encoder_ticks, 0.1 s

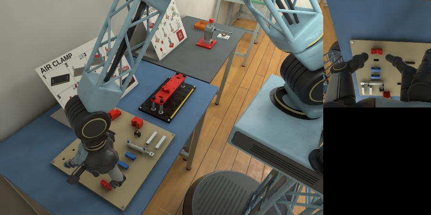R joints -41 42 17 108 -22 33 65, 432 514 924, 1 0 -100, 99 14 1, 48, tips 0 -37 175, 30 125 157, 0 34 178, -30 125 157. Torso joints 584. Camera 109 683 1547, 42 -60 -68, -79 -61 5
1584,2527,2245,3279,1796,2422,2783,48,0,-37,175,30,125,157,0,34,178,-30,125,157,584

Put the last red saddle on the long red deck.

1587,2539,2245,3276,1797,2415,2778,48,0,-37,175,30,125,157,0,35,178,-30,125,157,584
